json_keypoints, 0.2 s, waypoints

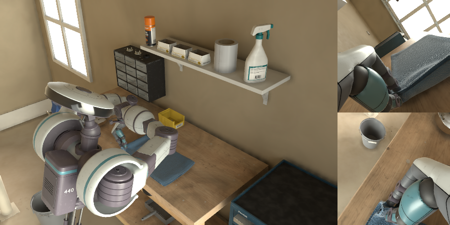R 495 446 50, 0 -43 -90, -1 90 -43, 4, tips 20 36 154, 30 60 154, 6 60 154. L 686 433 50, 0 -45 -89, 0 89 -45, 3, tips 21 -39 153, 30 -64 155, 5 -63 156. Camera -391 -1009 1255, 57 65 -50, 74 -67 -3
{"right": {"points": [494.4, 497.4, 158.3, 495.0, 435.0, 55.1, 494.9, 456.6, 44.8], "thumb": [19.8, 35.6, 154.3], "index": [29.9, 59.7, 154.0], "middle": [6.2, 60.2, 154.0]}, "left": {"points": [685.5, 487.0, 156.9, 686.1, 443.4, 44.5, 686.1, 422.6, 55.0], "thumb": [21.2, -39.4, 153.4], "index": [30.0, -63.5, 155.2], "middle": [5.4, -62.8, 156.0]}}

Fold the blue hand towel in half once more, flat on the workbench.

{"right": {"points": [493.9, 498.3, 157.3, 494.9, 437.8, 53.2, 494.8, 455.9, 44.6], "thumb": [25.8, 76.7, 138.8], "index": [28.1, 38.3, 143.7], "middle": [7.2, 49.8, 148.5]}, "left": {"points": [685.9, 488.3, 156.6, 686.4, 443.1, 44.9, 686.4, 425.3, 54.0], "thumb": [25.7, -75.7, 139.4], "index": [28.1, -37.8, 143.7], "middle": [7.4, -49.5, 148.2]}}
